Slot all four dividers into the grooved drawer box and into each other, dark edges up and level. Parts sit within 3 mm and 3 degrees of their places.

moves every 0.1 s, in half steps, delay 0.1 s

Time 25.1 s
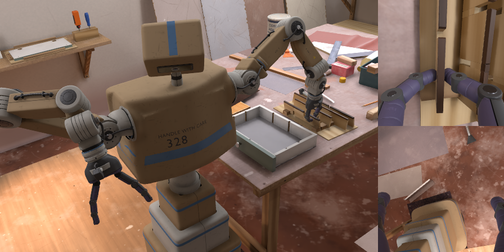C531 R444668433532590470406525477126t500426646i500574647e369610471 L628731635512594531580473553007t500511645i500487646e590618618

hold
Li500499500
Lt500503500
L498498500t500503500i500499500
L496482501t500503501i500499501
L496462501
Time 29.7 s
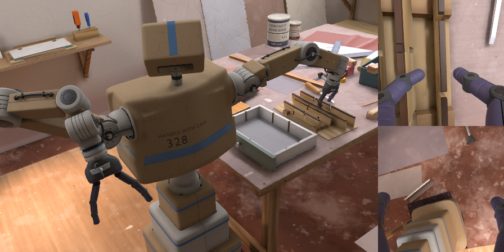C531 R444668433532590470406525477126t500426646i500574647e369610471 L651726664500592539585479548036t500524646i500471647e603640611

Li500494500
L493504497i500495501
Li500495501
Li500495501
L498504498t500494500i500502501
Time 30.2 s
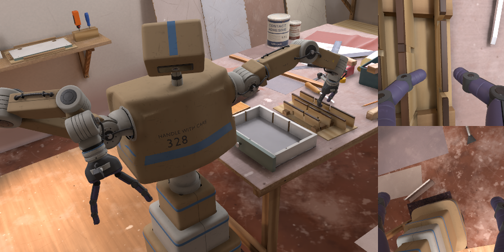C531 R444668433532590470406525477126t500426646i500574647e369610471 L650726663500592539585479549034t500524646i500473647e603639611

L502504502i500509500
L508504507t500494500i500505500
L508506508i500506500
L508508507t500497499i500504499
L505512505t500492497i500512496
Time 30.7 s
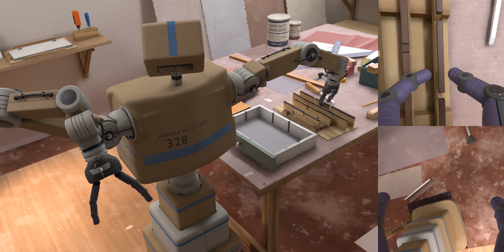C531 R444668433532590470406525477126t500426646i500574647e369610471 L652726664500592539585480549018t500517646i500482647e604642610

L501514504t500487495i500519492
L500514500i500515494
L500510500t500506503i500493504
Lt500508503i500491504
Lt500508502i500491504
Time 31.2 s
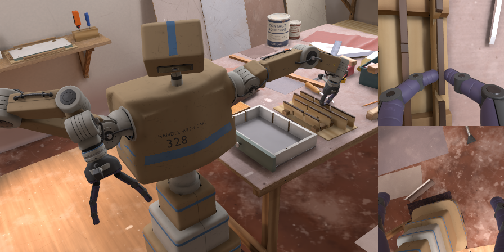C531 R444668433532590470406525477126t500426646i500574647e369610471 L652729664500592539585479549016t500516646i500484647e604645610

Lt500503500i500497501
Lt500499500
Lt500494500i500507500
Li500507499
Lt500494500i500507500
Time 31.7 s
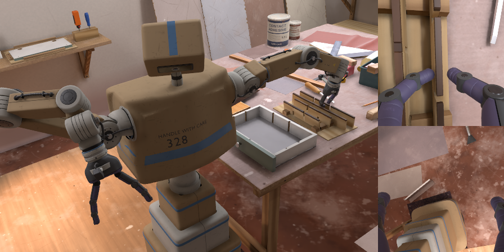C531 R444668433532590470406525477126t500426646i500574647e369610471 L652729664500592539585479548010t500514646i500487647e604644610

Lt500494500i500506500
Lt500497500i500501500
Lt500488494i500519490
Lt500477486i500535477
Lt500469479i500545465
